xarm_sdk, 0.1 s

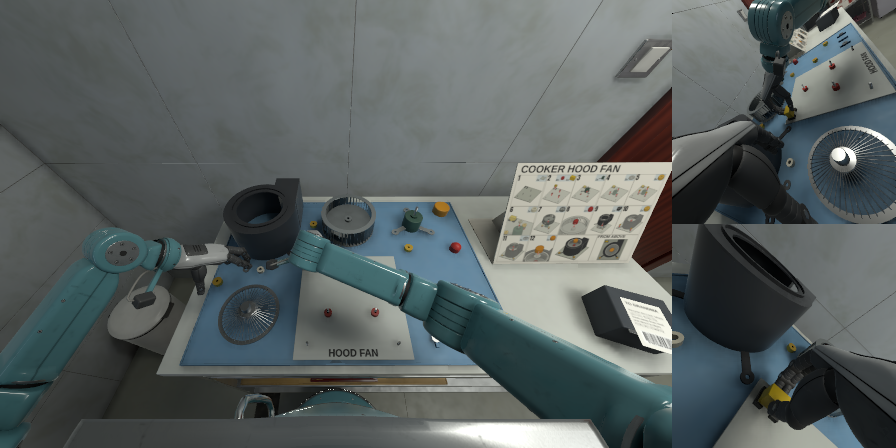R 487 68 846, 1 0 -100, 100 0 1, 13, tips 16 34 124, 24 62 125, 10 62 125. L 398 273 904, 0 0 -100, -62 78 0, 96, tips 15 12 123, 21 -106 124, 4 -106 125. Base. Head 0 49. Camera 131 0 1405, 66 0 -75, 0 -100 0
right.set_servo_cartesian([487.5, 67.8, 846.2, 179.5, -0.3, 90.2])
right.set_gripper_position(117)
right.move_thumb(15.9, 33.8, 124.0)
right.move_index(23.8, 62.0, 125.0)
right.move_middle(9.8, 62.1, 124.9)
left.set_servo_cartesian([397.8, 273.3, 903.7, -179.9, -0.1, -141.5])
left.set_gripper_position(850)
left.move_thumb(15.2, 12.0, 123.1)
left.move_index(21.2, -105.7, 124.2)
left.move_middle(4.1, -106.2, 125.3)
base.move(0.0, 0.0, 0.0)
head.move(0.0, 48.7)

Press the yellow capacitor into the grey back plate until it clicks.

right.set_servo_cartesian([487.5, 67.7, 835.2, 179.6, -0.2, 90.3])
right.set_gripper_position(0)
right.move_thumb(21.4, 72.5, 103.2)
right.move_index(20.6, 43.1, 117.0)
right.move_middle(5.0, 42.6, 115.1)
left.set_servo_cartesian([398.1, 273.6, 903.6, -179.9, -0.1, -141.5])
base.move(-0.1, 0.2, 0.0)
head.move(-0.2, 48.8)
